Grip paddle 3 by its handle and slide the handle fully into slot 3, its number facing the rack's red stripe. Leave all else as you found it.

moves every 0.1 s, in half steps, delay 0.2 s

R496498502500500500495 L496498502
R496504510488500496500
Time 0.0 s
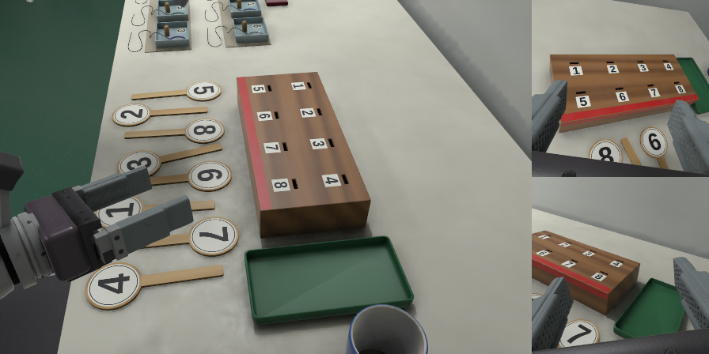C542 R478589344581507559558471424094e433518308 L479575446580549466472481406094e397488459

R495514526468498489494
R493524542450496483500
R488532556433492479495
R487534564426488476500
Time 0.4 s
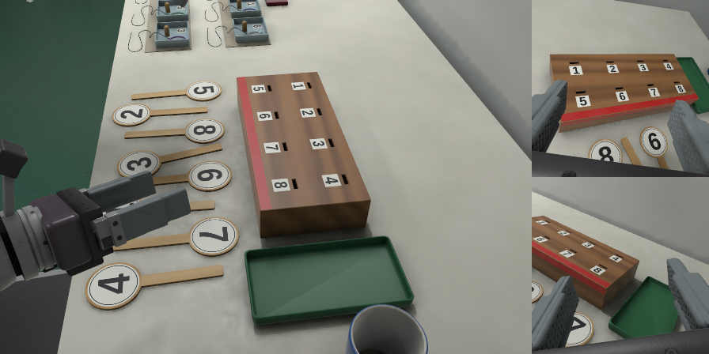C542 R478591348581512558557456430083e434517309 L479575446580550466472481406094e397488459

R485534564424486477494
R483532565425482479500
R484530567425480479495
R482530568425476479500
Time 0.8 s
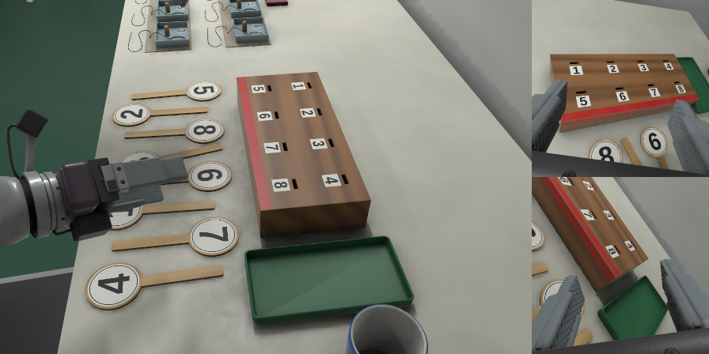C542 R475599361579529553550418471072e441517321 L479575446580550466472481406094e397488459

R482530568425474479495
R480530568425470479500
R481528570425468481494 L498498501
R481530570428466482500
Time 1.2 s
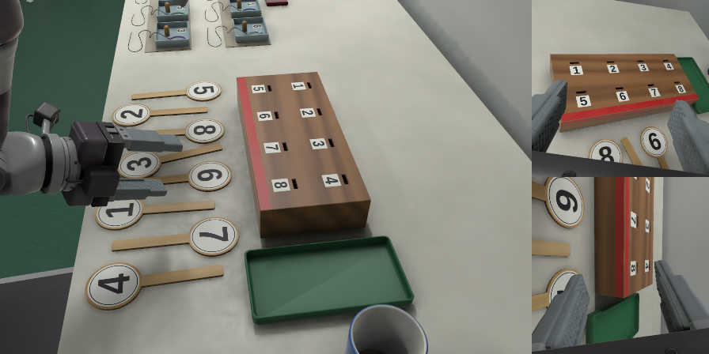C542 R472607376577545546535411529062e447516342 L479575446580550466472481406094e397488459

R481530570429464484495
R478532569429462484500
R479532571429460485494
R479538571430458487500
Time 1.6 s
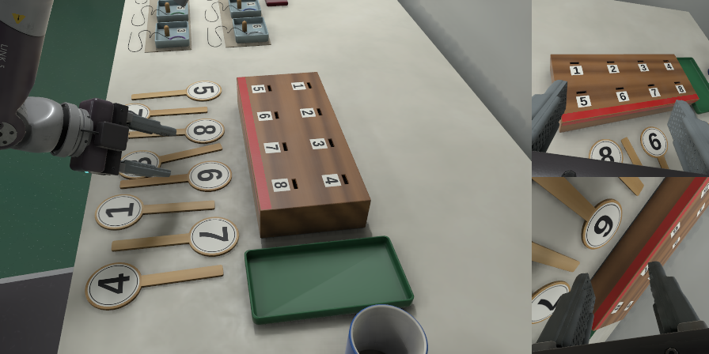C542 R469614392572558538509438578051e447516371 L479575446580550466472481406094e397488459

R477544572431456489495
R480544562443462493500
R485536547459472495500
R490522528478482498500
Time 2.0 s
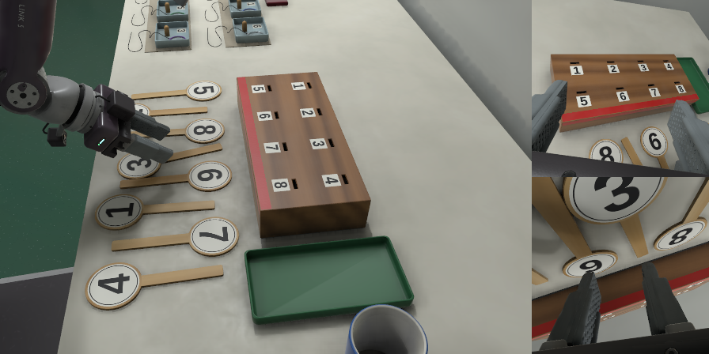C542 R464623408568568527476486596040e438517398 L479575446580550466472481406094e397488459

R496508510
hold
R499498498500500500500
hold
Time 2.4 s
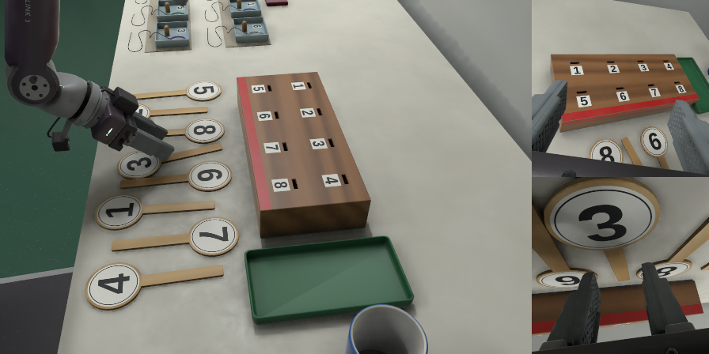C542 R463627413566571525465500594040e433520407 L479575446580549466472481406094e397488459

R497498499500500500491
R500500500
R504504500500502500500
R506506500
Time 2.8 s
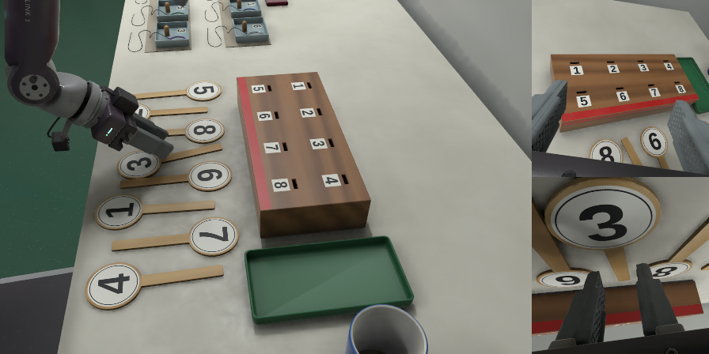C542 R463627413566571524465500594031e433520407 L479575446580549466472481406094e397488459

R504506500
R504506500
R502506499500502500500
R502506499
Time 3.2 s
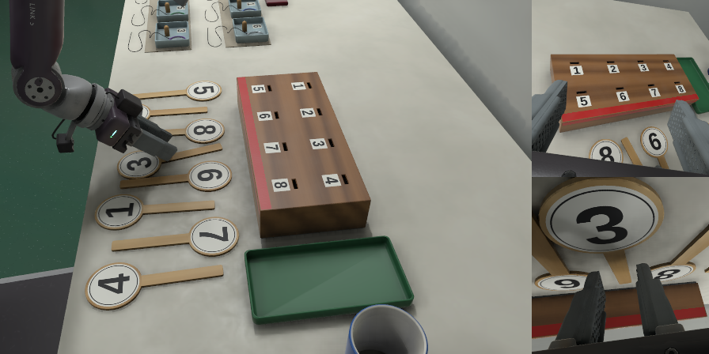C542 R464629413566571524466500594031e433521407 L479575446580549466472481406094e397488459

R503506501
R502506499
R499506498
R497506499
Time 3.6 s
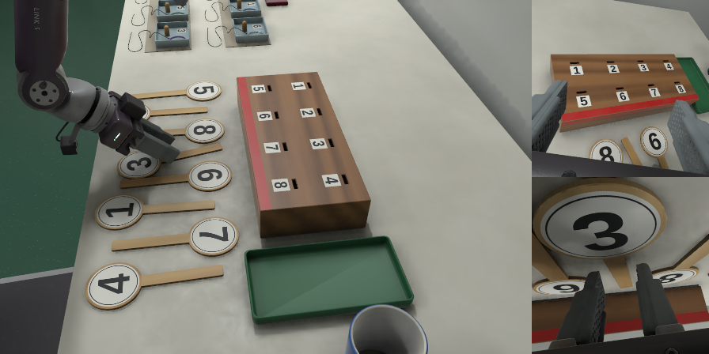C542 R465631414567571523467500594031e434522407 L479575446580549466472481406094e397488459

R497504499
R499502498
R499502498
R500504500
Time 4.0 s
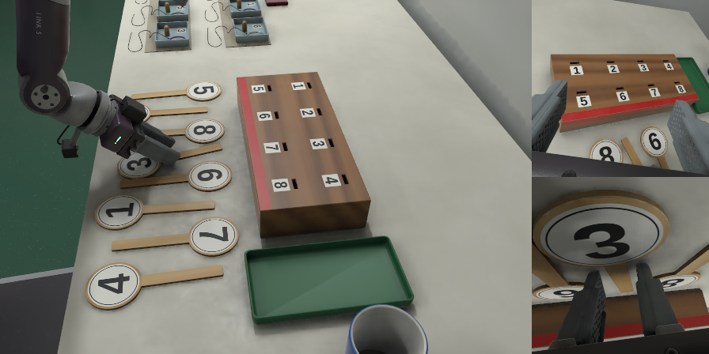C542 R465632413567571523467500594031e434524407 L479575446580549466472481406094e397488459

hold
R499498498
R499498498500500500500
hold
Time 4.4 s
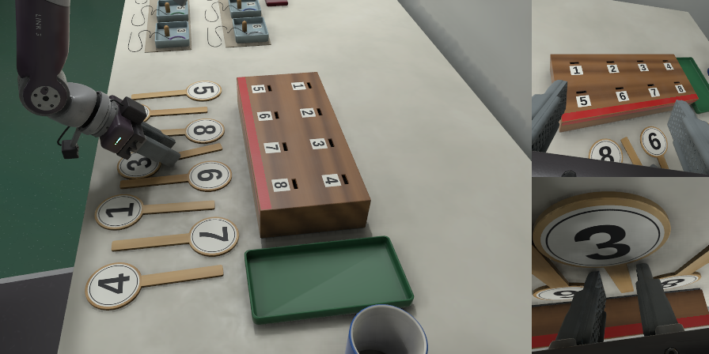C542 R465632413567571523467500594031e434524407 L478575446580549466472481406094e397488459

hold
hold
hold
R498498501500500500469
hold
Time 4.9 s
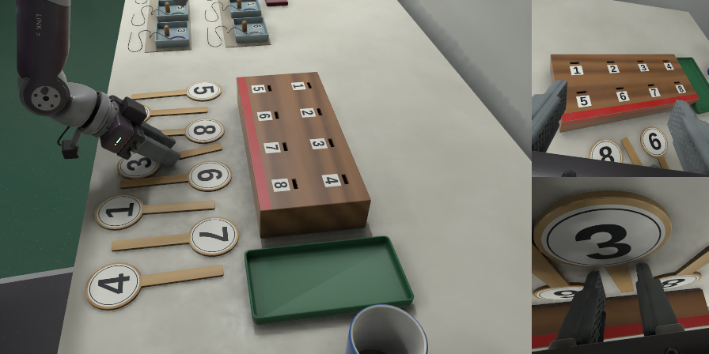C542 R465632413567571523467500594031e434524407 L479575446580549466472481406094e397488459

hold
hold
R499494498
R499482498
R499462498
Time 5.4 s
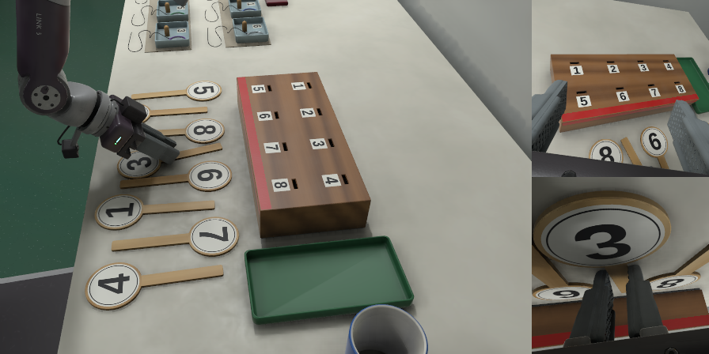C542 R465632414567571523467500594017e434524407 L479575446580549466472481406094e397488459

R499436498
R500422500
R500424500
R500442500
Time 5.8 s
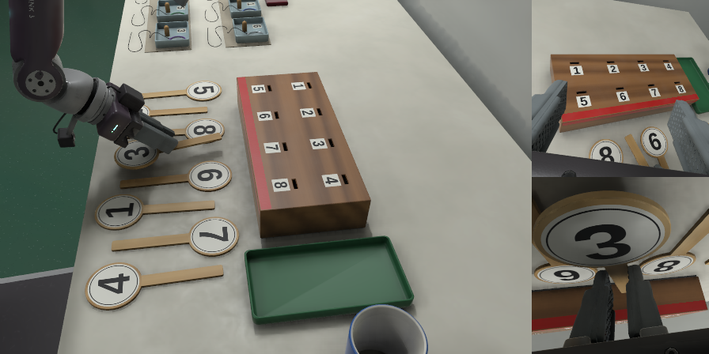C542 R465624413567571524467500594017e432516406 L479575446580549466472481406094e397488459

R500472500
hold
hold
hold
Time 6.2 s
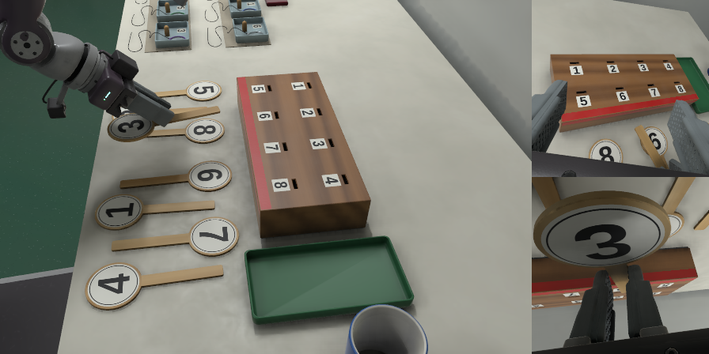C542 R465612413567571523467500594017e429503403 L478575446580549466472481406094e397488459

R497498499
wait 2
R499498498
R499496498497496499500
R506486500490480496500
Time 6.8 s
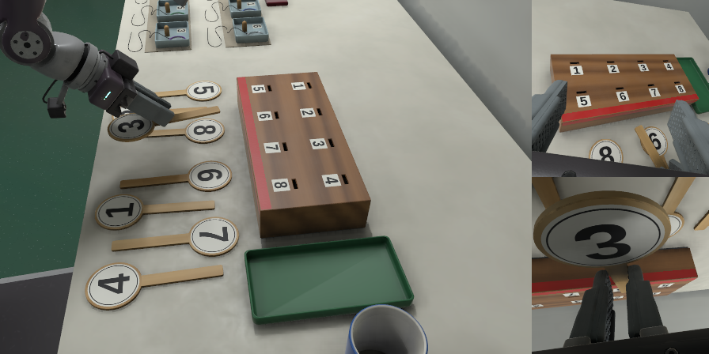C542 R465612414567571523467500594017e429503403 L479575446580549466472481406094e397488459

R515476500480460493500
R530466499470442490500
R542462498464430485500
R552460496459426478500
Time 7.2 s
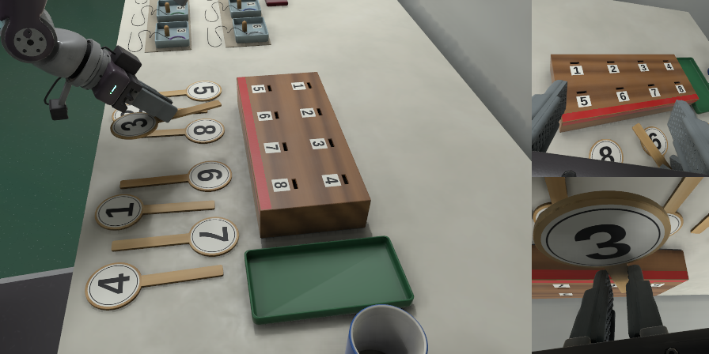C542 R467610414565571528453509588017e430501399 L479575446580549466472481406094e397488459

R561460495457426474500
R569462494454428471500
R572466492452430468500
R574470492449432465500
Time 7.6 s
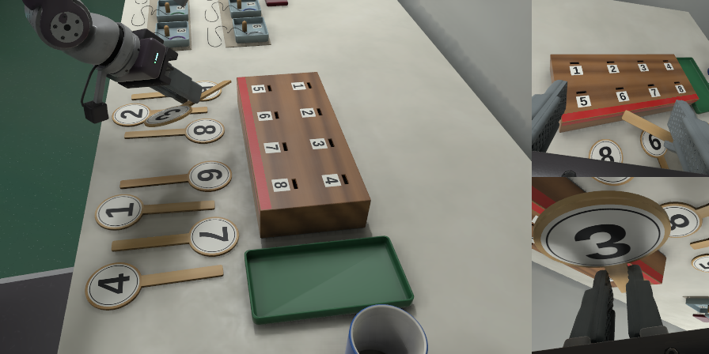C542 R478601413557572539420540544017e434493386 L479575446580549466472481406094e397488459

R577474488448434463500
R579476487446438463500
R577476488444440462500
R575482489442442463500
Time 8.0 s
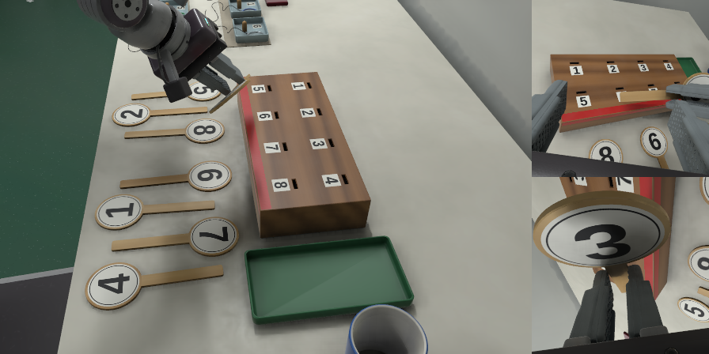C542 R495595411555573541427566480017e437491379 L479575446580549466472481406094e397488459

R575484489440446464500
R571490489438450465500
R566492488436454465500
R560496489435456468500
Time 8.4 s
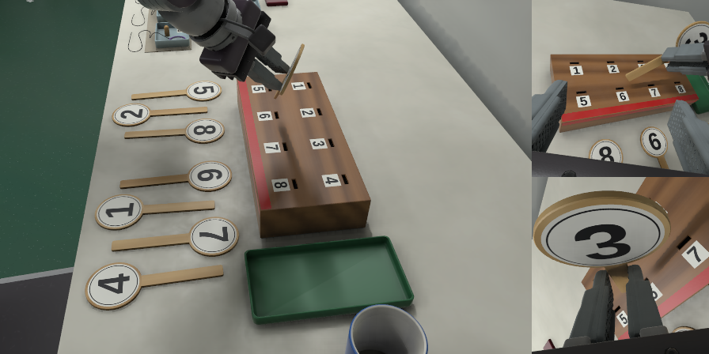C542 R512592408558574533467559426017e440493378 L479575446580550466472481406094e397488459

R552500490437460472500
R539502491446470479500e436628491 Le502500499
R525504492459484484500e423630490
R510490470463498483500e425598490
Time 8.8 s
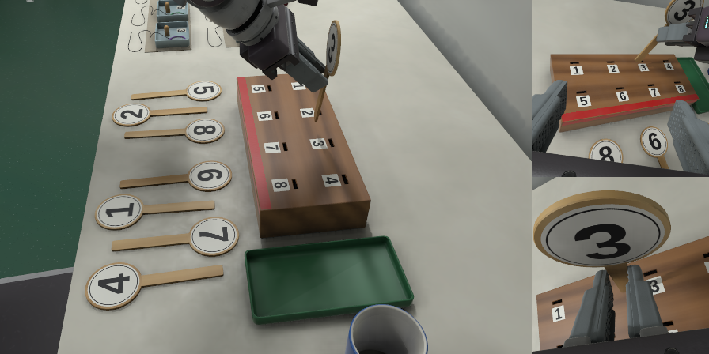C542 R526591406566572520508520402017e443500380 L478575446580549466472481406094e398487459

R505474465
hold
hold
hold
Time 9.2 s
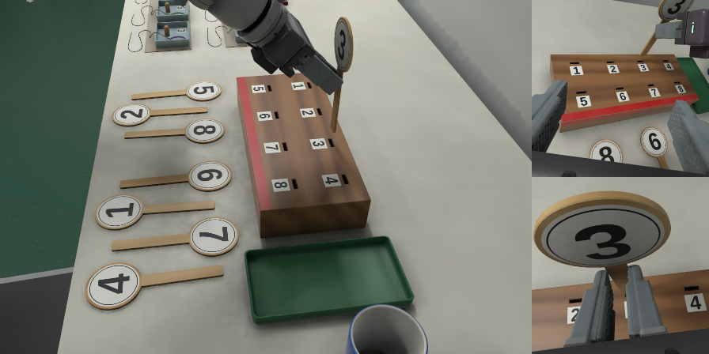C542 R530591405571570511516500401017e433515379 L478575446580549466472481406094e397487459

R496504500
R494506496503502501500
R494506496503504501500
R497508497
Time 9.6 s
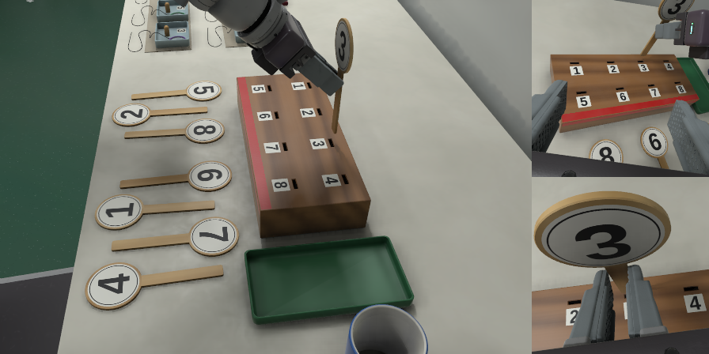C542 R530592405571570511515500401017e433516379 L479576446580550466472481406094e397488459

R497510499
R497510499500502500500
R497508499
R497506499
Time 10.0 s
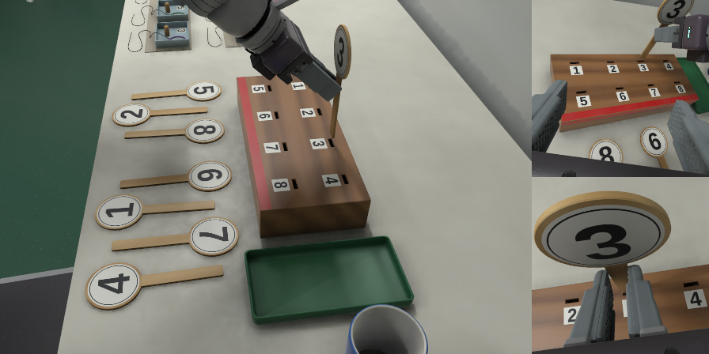C542 R530594404571570510514501401017e433518379 L479575446580550466472481406094e397488459

R497506499
R497506499
R497506499
R497504499
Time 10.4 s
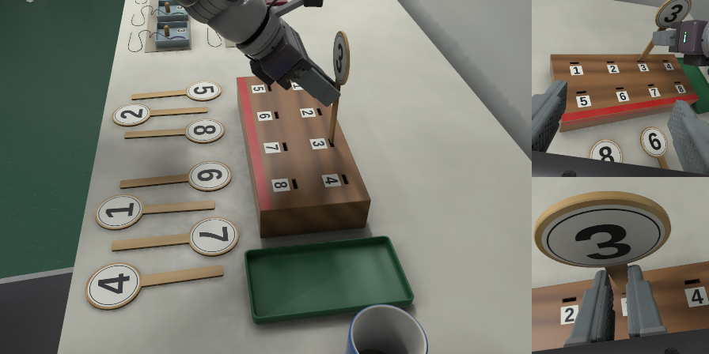C542 R530596404571570510513501401017e433520379 L479575446580550466472481406094e397488459

R497504499
R497506499
R498510501
R498510501
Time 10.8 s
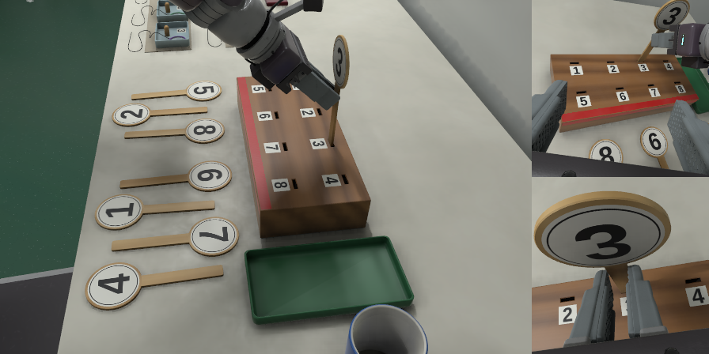C542 R530598404571570510513501401017e433521379 L479575446580550466472481406094e397488459

R497508499
R497508499
R497510499
R497510499
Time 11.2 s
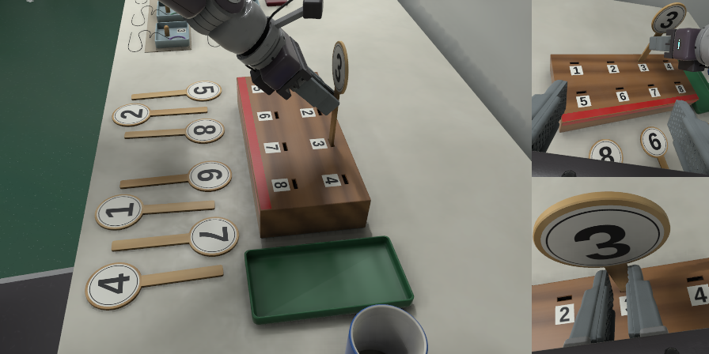C542 R530600404571570510513501401017e433524379 L479575446580550466472481406094e397488459

R498508501
R498508501
R496510500
R497510499
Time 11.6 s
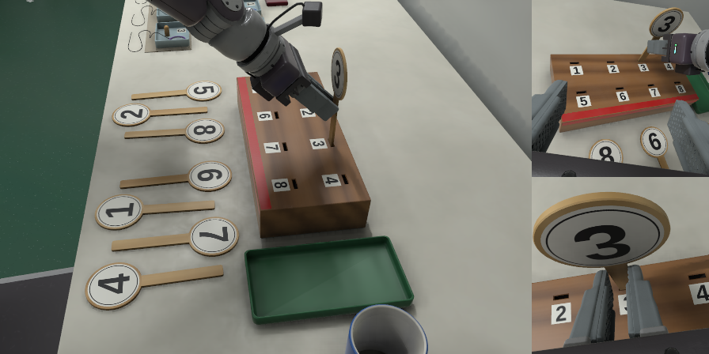C542 R530603404571570510513501401017e433526379 L479575446580550466472481406094e397488459

R497508499
R497508499
R498510501
R498510501
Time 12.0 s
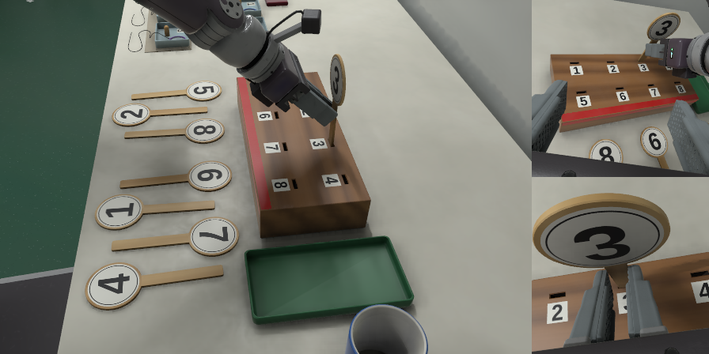C542 R530605404571570510513501401017e433528379 L479575446580550466472481406094e397488459

R497510499
R497510499
R497510499
R498508501
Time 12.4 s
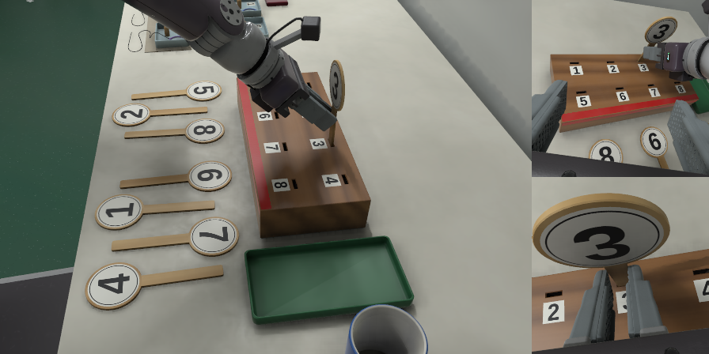C542 R530608404571570510513501401017e434531379 L479575446580550466472481406094e397488459

R498506501
R496508500
R496510500
R500498500500500500500
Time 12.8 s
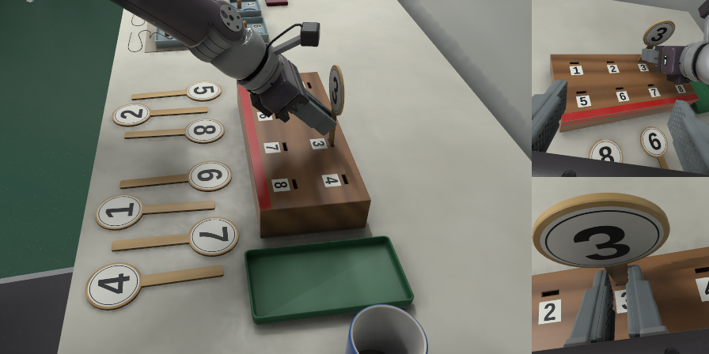C542 R530609404571570510513501401017e433533379 L478575446580549466472481406094e397488459

R497500499
hold
hold
hold
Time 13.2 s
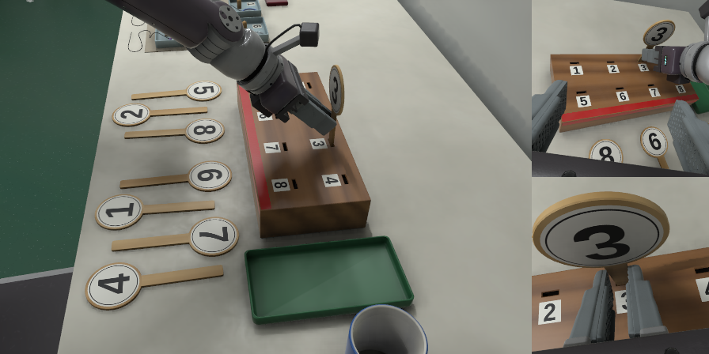C542 R530609404571569510513501401017e433533379 L479576446580550466472481406094e397488459

hold
R497500499501500502513
hold
hold
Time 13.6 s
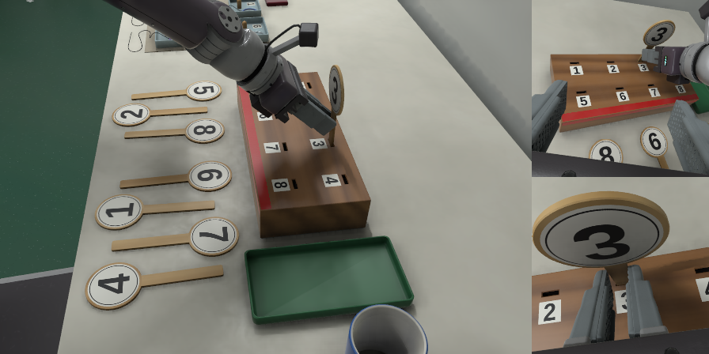C542 R530609404572569510513501401017e433533379 L479575446580549466472481406094e397488459

hold
R498496501500500500530
R487488499
R468478496500500500535
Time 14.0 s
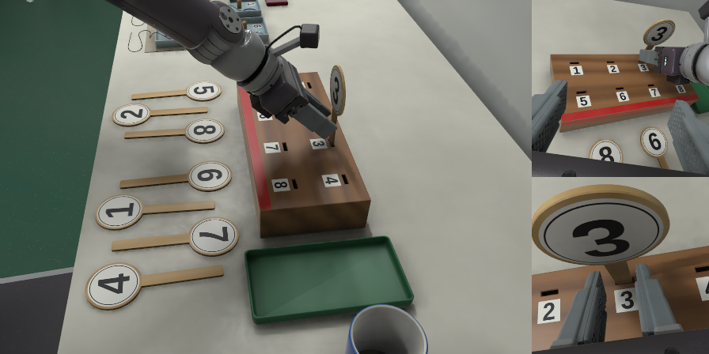C542 R530610404571570510513501401030e433533379 L479575446580550466472481406094e397488459

R452464494
R441456492
R436454491
R438456491
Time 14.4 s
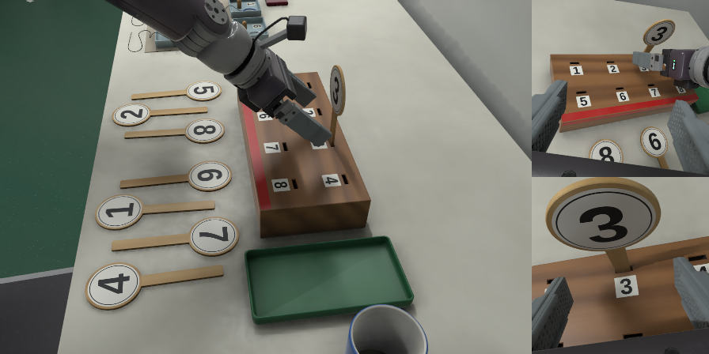C542 R524606403571570510513501401094e427529377 L479575446580550466472481406094e397488459

R457470494
R474494495
hold
hold
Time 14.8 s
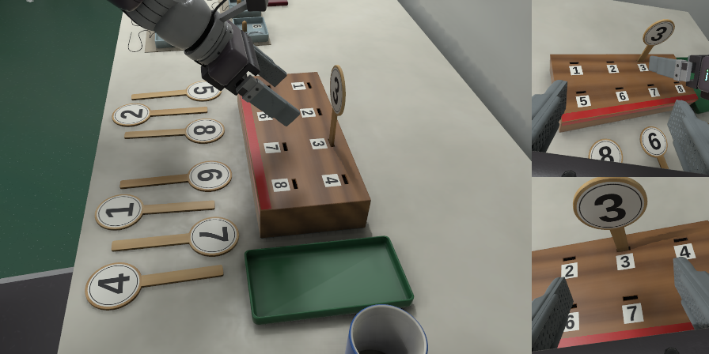C542 R512596402572569510513501401094e418518375 L478575446580549466472481406094e397488459

hold
hold
hold
R496496500
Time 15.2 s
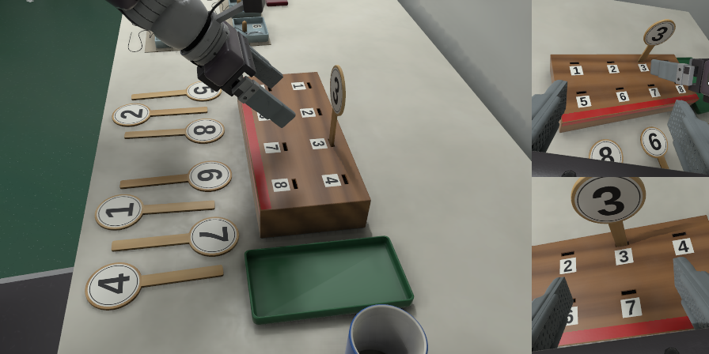C542 R511597402571570510513501401094e418517375 L479575446580550466472481406094e397488459

hold
R497496499
hold
hold
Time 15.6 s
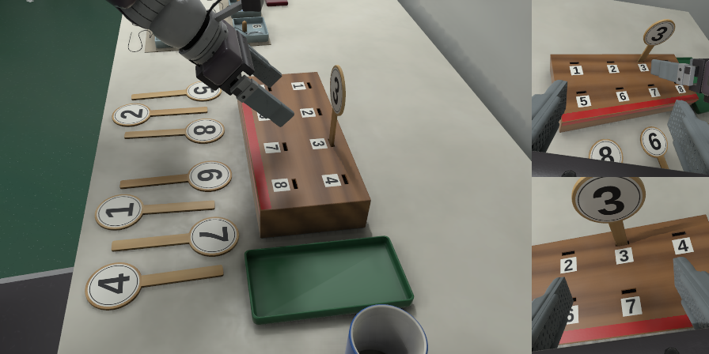C542 R511596402571570510513501401094e418516375 L479575446580550466472481406094e397488459

hold
hold
hold
hold
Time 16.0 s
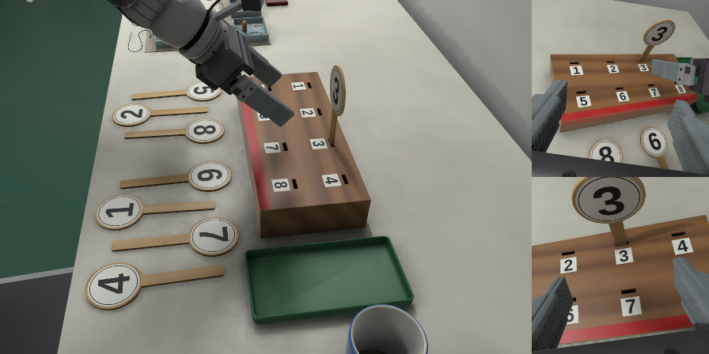C542 R511596402571570510513501401094e418516375 L479575446580550466472481406094e397488459

hold
hold
hold
hold
